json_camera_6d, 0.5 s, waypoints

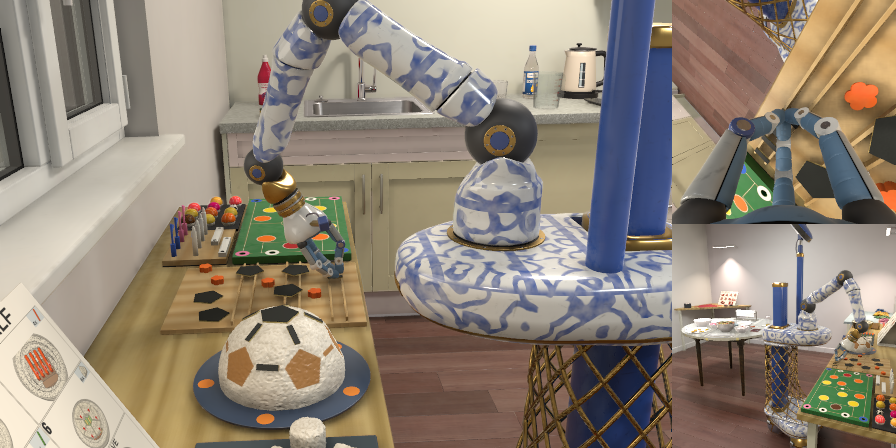R -3 90 1328, 53 80 29, -84 52 13, 0, tips 0 -6 147, 7 4 148, -9 4 147. Base. Camera 536, -2 -95 -31
{"arm": {"position": [-0.003, 0.090, 1.328], "rotation": [0.050, 0.311, -0.949, -0.845, 0.520, 0.126], "gripper": 0.000, "thumb": [0.000, -0.006, 0.147], "index": [0.007, 0.004, 0.148], "middle": [-0.009, 0.004, 0.147]}, "base": [0.000, 0.000, 0.000]}

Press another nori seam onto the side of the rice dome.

{"arm": {"position": [-0.001, 0.075, 1.311], "rotation": [0.059, 0.315, -0.947, -0.851, 0.512, 0.118], "gripper": 0.000, "thumb": [0.000, -0.003, 0.146], "index": [0.002, 0.001, 0.145], "middle": [-0.005, 0.003, 0.145]}, "base": [0.000, 0.000, 0.000]}
